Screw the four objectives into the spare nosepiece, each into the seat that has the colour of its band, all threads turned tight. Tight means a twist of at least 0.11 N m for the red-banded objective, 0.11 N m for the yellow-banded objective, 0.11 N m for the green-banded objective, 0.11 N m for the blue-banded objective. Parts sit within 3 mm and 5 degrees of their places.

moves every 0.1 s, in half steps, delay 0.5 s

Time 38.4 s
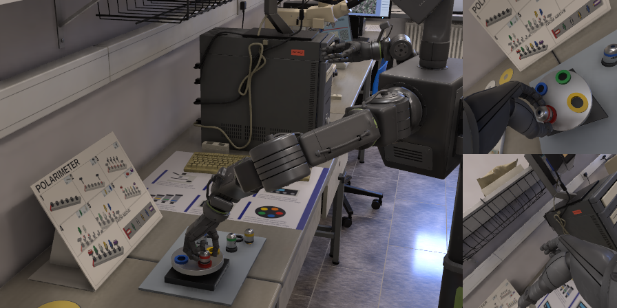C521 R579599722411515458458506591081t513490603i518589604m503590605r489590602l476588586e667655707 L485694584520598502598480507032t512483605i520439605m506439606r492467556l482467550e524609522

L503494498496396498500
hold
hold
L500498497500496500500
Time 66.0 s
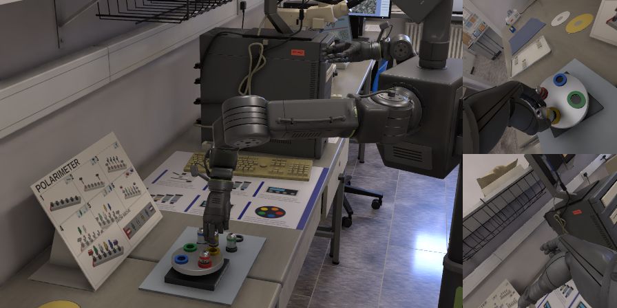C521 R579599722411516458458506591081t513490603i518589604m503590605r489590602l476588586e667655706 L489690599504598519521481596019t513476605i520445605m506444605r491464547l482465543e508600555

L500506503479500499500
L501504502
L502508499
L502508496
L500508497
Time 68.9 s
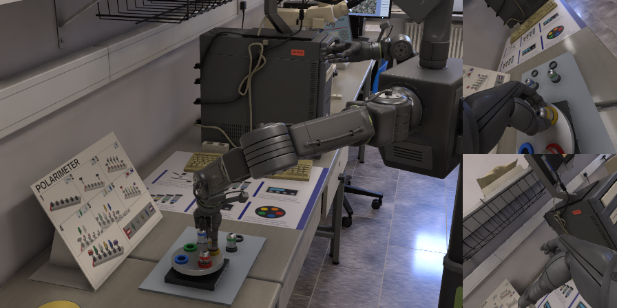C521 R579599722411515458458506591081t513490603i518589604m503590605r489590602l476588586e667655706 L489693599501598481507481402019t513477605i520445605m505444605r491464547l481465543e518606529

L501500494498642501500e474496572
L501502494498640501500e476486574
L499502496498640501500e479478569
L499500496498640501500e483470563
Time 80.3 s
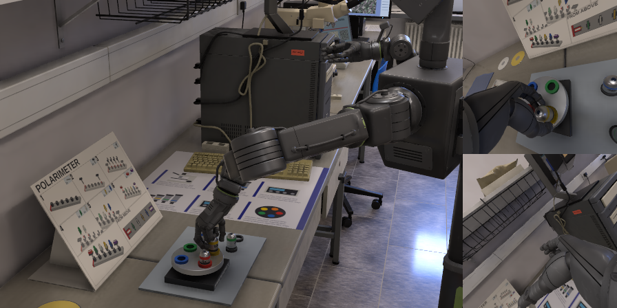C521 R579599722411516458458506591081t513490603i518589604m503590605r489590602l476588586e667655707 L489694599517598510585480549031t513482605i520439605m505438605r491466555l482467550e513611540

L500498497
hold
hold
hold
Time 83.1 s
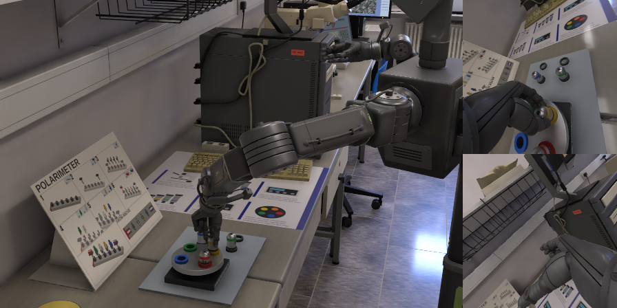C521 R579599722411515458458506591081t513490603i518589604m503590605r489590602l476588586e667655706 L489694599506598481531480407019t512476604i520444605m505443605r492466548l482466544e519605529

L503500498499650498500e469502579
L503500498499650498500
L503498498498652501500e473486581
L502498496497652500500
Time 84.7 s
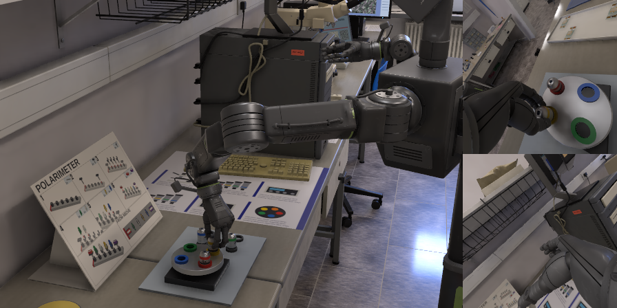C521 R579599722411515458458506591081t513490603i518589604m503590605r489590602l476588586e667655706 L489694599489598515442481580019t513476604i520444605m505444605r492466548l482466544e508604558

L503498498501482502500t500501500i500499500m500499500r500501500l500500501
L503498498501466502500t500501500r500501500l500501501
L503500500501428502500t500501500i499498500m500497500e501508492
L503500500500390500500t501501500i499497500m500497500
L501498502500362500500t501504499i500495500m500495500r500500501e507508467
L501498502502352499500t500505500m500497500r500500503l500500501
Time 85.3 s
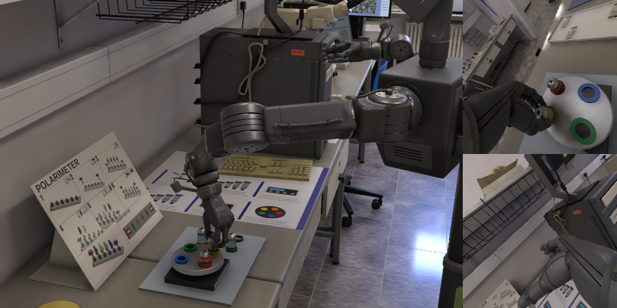C521 R579599722411515458458506591081t513490603i518589604m503590605r489590602l476588586e667655706 L489694599489598515442482579019t513476605i521444605m505444605r492465548l482465543e508604559

L501498502502350499500t500503500i500498500m500499500r500501503l501501504e513502445
L501498502502350499500r500500505
L501498502500350500500
L500498503500348500500l500500502
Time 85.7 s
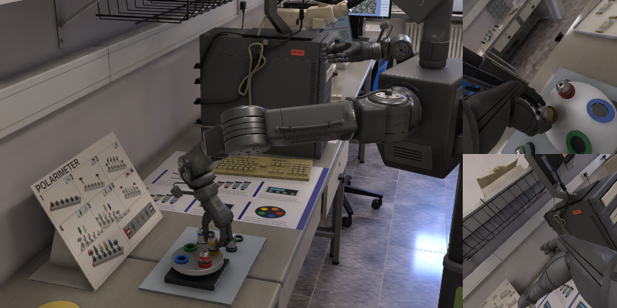C521 R579599722411515458458506591081t513490603i518589604m503590605r489590602l476588586e667655706 L489694599483598508413481546026t513479605i520441605m505441605r492466548l482466544e508605557

L498498501503348500500r500500502
L500498500503350500500e534498426
L500498500503356500500l500500501e535504433
L500498500503362500500r500500501l500500501
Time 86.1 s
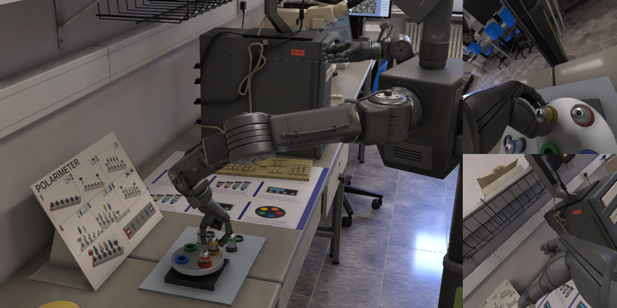C521 R579599722411515458458506591081t513490603i518589604m503590605r489590602l476588586e667655706 L489694599482598492409481463032t513483605i520438605m505439605r492467552l482467547e510606548

L501498502503368500500e527512457
L501496502503370500500
L501496502501366502500
L497496500501358502500
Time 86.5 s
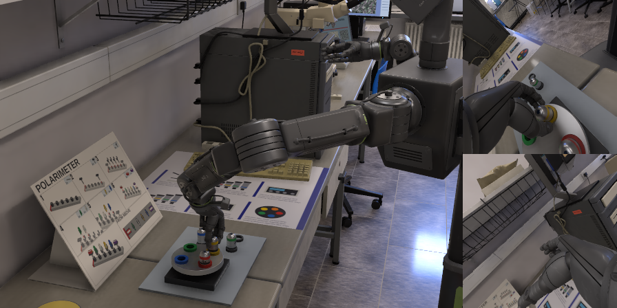C521 R579599722411515458458506591081t513490603i518589604m503590605r489590602l476588586e667655707 L489694599495598480471480407031t513483605i520438605m505439605r492467555l482467549e515606536

L497498500502352503500
L497498500502348503500
L499498498500348503500e473516548
L500498497500348503500
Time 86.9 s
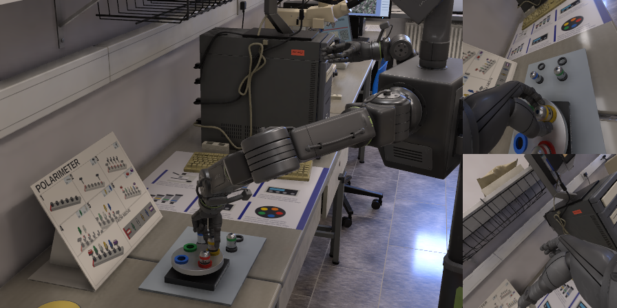C521 R579599722411515458458506591081t513490603i518589604m503590605r489590602l476588586e667655706 L489694599510598482545479413031t513483605i520438605m505439605r492467555l482467550e520607528

L502500496498348501500e462504576
L505500496497348500500e458480590
L505500496497350500500e456456604
L502496496497348500500e461446605
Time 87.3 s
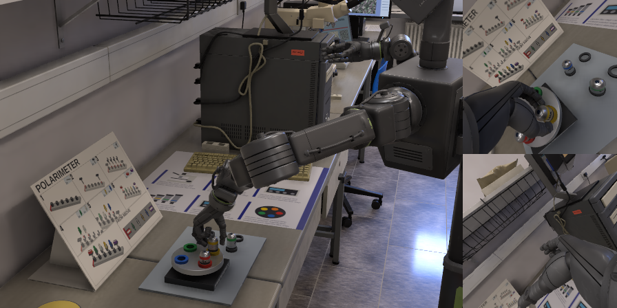C521 R579599722411515458458506591081t513490603i518589604m503590605r489590602l476588586e667655706 L489694599520598496595480476031t513483605i520438605m505439605r492467555l482467550e519610529

L501496494496370501500e474458585
L500494497497416500500
hold
L502498496499488498500
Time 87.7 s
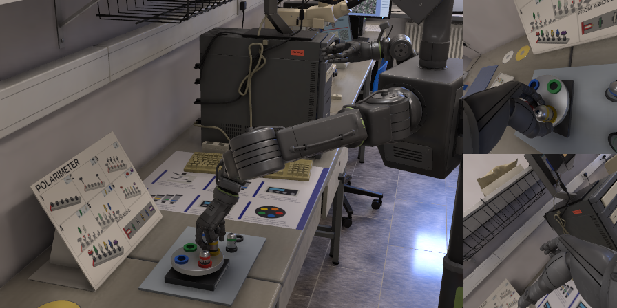C521 R579599722411516458458506591081t513490603i518589604m503590605r489590602l476588586e667655706 L489694599516598513579480558031t513483605i520438605m505439605r492467555l482467550e514612539

hold
hold
Lt500497500i500502500m501502500
L503500500500502500500t500494500i500505500m501505500e497492510
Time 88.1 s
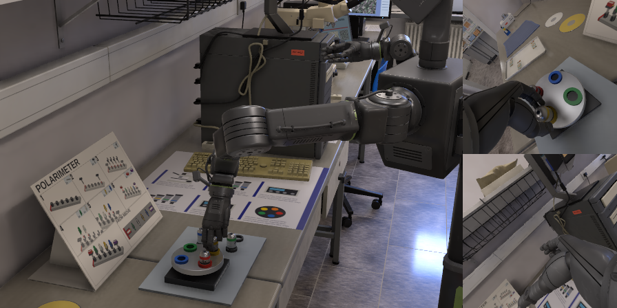C521 R579599722411515458458506591081t513490603i518589604m503590605r489590602l476588586e667655707 L489693600504598519525481595031t513483605i520438605m505439605r492467555l482467550e509604553

L502500499500504500500e497486512
L502498499500506500500t499495500i500505500m500505500e496486511
L502498499500516500500t499500500i500505500m499500500e499490506
L502498499500534500500t500498500i500501500m500501500
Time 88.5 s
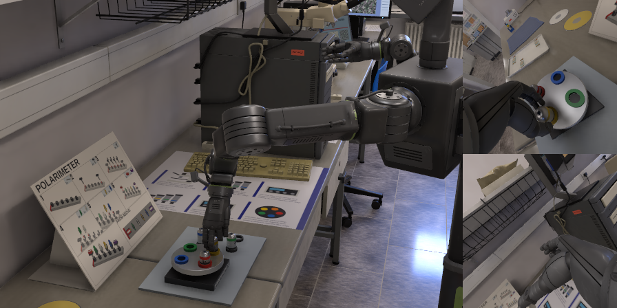C521 R579599722411515458458506591081t513490603i518589604m503590605r489590602l476588586e667655706 L489693599504598519523481596031t513483605i520439605m505439605r492467555l482467550e509604554

L500498500500572500500t501487496i499505498m500506497r500500499l500500499
L500498500500610500500t502477492i499510497m500511496r500500497l501500498
L501500502500638500500e514506436
Re500498503 L502500503500648500500t501477492i499511497m499511496l501500498e528528411
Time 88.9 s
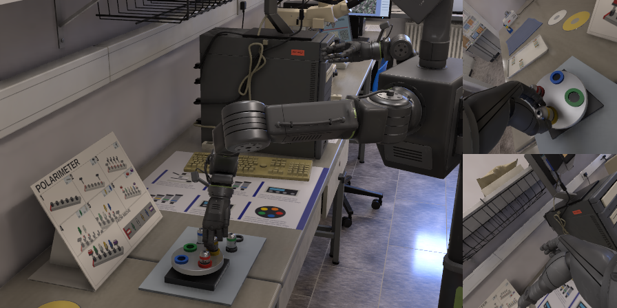C521 R579599722411515458458506591081t513490603i518589604m503590605r489590602l476588586e667655706 L489694599505598518525481595023t513478605i520443606m506443606r492467555l482467550e508602555

L501498502500650500500t501475490i498513496m499513495r500500498l500500498e539540395
L501498502503650500500t502473489i498514495m499515494r500500498
L501498502503652500500r500500498l500500498e542518416
L503498500503652500500r500500498
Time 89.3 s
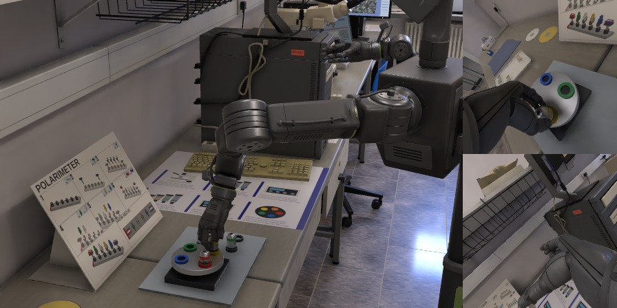C521 R579599722411515458458506591081t513490603i518589604m503590605r489590602l476588586e667655706 L489694599513598514563481575020t514476604i520444605m505444605r492467554l482467549e509601552

L503498500501650502500t502473488r500500498l500499498
L504498499503644500500
L504498499503636500500
L503498500503628500500r499499499l500499499e500504503
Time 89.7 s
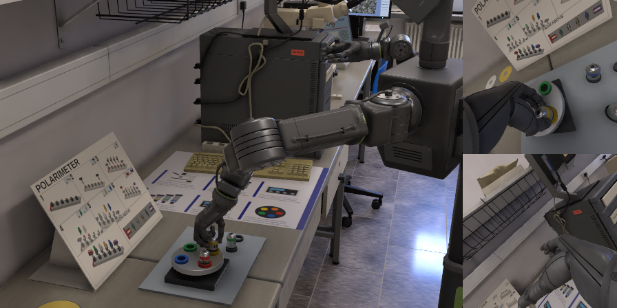C521 R579599721411516458458506591081t513490603i518589604m503590605r489590602l476588586e667655706 L489694599520598499598480500019t514476604i520444605m504443605r492467551l482467546e514606537

L503498500503626500500
L502498499502632499500
L504498499502640499500
L504498499502646499500t501474489i498515495r500499499l500499499
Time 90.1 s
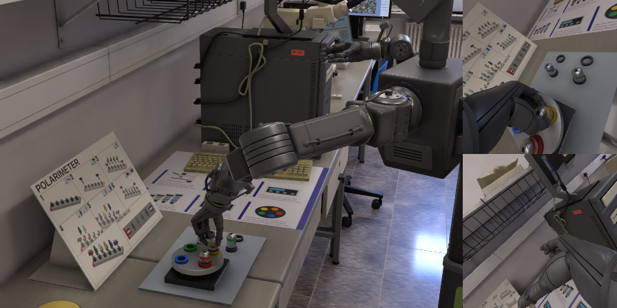C521 R579599722411515458458506591081t513490603i518589604m503590605r489590602l476588586e667655706 L489694599513598484563480425019t513475604i520444605m504443605r492467549l482466544e519606529

L504498499502648499500
L504498499499650498500
L503498498499650498500e469508579
L503498498500652500500
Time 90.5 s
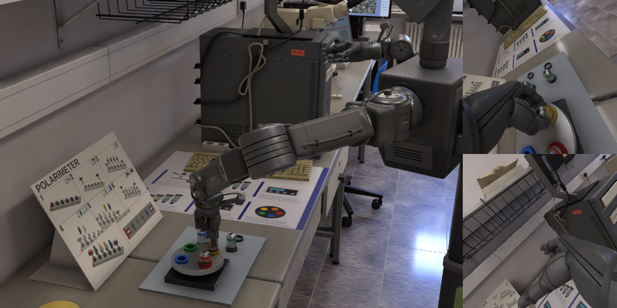C521 R579599722411515458458506591081t513490603i518589604m503590605r489590602l476588586e667655706 L489694599499598480495480402019t514475604i520444605m504443605r491466548l482465544e518607530

L503498498500652500500r500499499e474488578
L503498498498652501500e476470578
L502498496498650501500e480462573
L500498497498650501500
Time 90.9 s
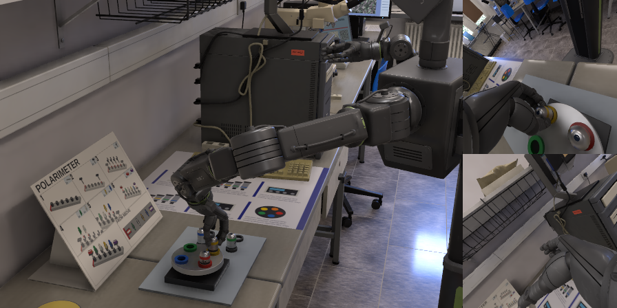C521 R579599722411516458458506591081t513490603i518589604m503590605r489590602l476588586e667655706 L489694599485598488422481440019t513475604i520444605m504443605r491465548l482464543e514610538

L500498497498632501500
L500498497498588501500
hold
hold
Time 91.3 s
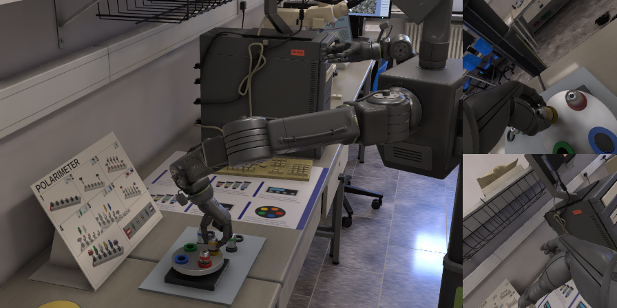C521 R578599722411516458458506591081t513490603i518589604m503590605r489590602l476588586e667655707 L489694599482598505404481522019t513476604i520445605m504444605r492464547l482464543e510609551

hold
hold
Lt500483495i498508498m501509497
L502498499500496500500t500497500i500501500m500502500
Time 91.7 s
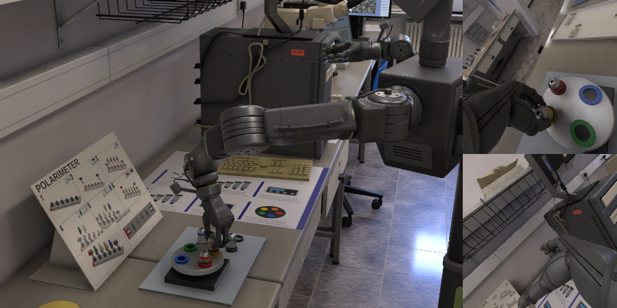C521 R579599722411515458458506591081t513490603i518589604m503590605r489590602l476588586e667655706 L489694599489598515440481578019t513476604i520445605m504444605r492464547l482464543e508605558

L502498499500484500500t500501500i500499500m500499500
L503498500500466500500t500501500i500499500m499498500
L503498500501428502500t500501500i500498500m500498500e501504492
L504498502501392502500t501502500i500498500m500497500
L503498500501366502500t501505500i500495500m500496500r500500501l500501502
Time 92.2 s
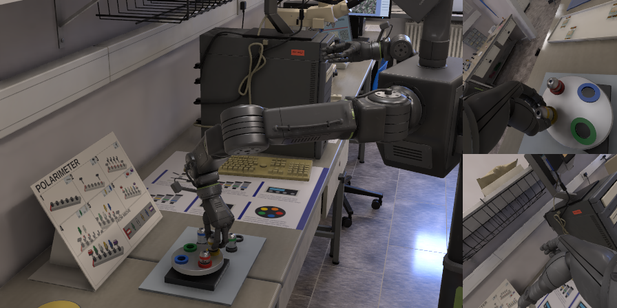C521 R579599722411515458458506591081t513490603i518589604m503590605r489590602l476588586e667655706 L489694599489598515442482579019t513476604i520445605m504444605r492464547l482464543e508605558

L503498500500358500500m501498500r500501503e509508458
L500498500500356500500t500503500i500498500m501499500r500502506l501502504
L501498502502354499500t499500500r500501504l501502504
L501498502503354500500l501501504e521496431
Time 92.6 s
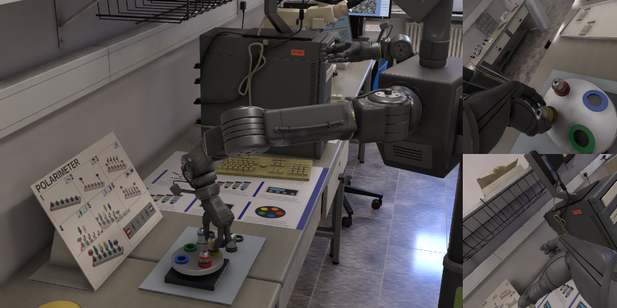C521 R579599722411515458458506591081t513490603i518589604m503590605r489590602l476588586e667655706 L489694599485598512424481562024t513479605i520442605m504442605r492464547l482464543e508606557

L500500500503354500500r500500502l500501503
L500498500502354499500
L498498501502356499500
L500498500503360500500r500500502l500500501e530496440
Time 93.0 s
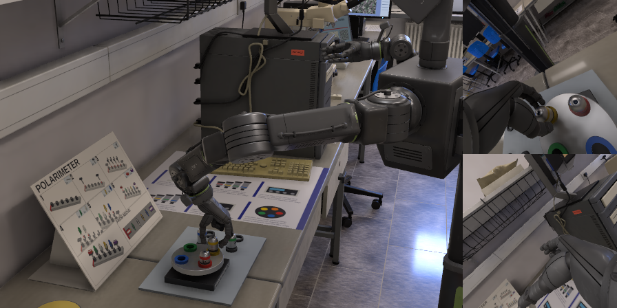C521 R579599722411515458458506591081t513490603i518589604m503590605r489590602l476588586e667655706 L489694599481598498402481497032t513483605i520438605m505439605r492465550l482466545e509607551

L500498500501364502500e527500449
L501498502501368502500e528508454
L501496502503370500500
L501498502503368500500
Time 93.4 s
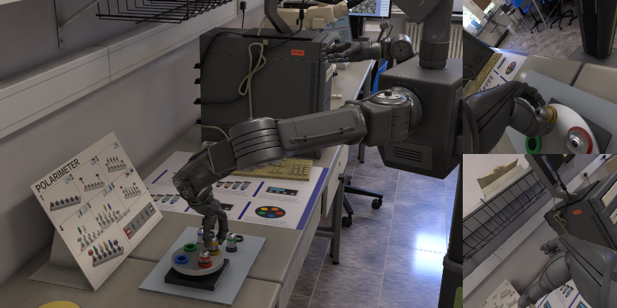C521 R579599722411515458458506591081t513490603i518589604m503590605r489590602l476588586e667655706 L489694599490598483446480418031t513482605i520439605m505439605r492466553l482468549e513606539

L500498500501364502500
L499498498501358502500
L496498498501354504500
L498498497501352504500e479520539
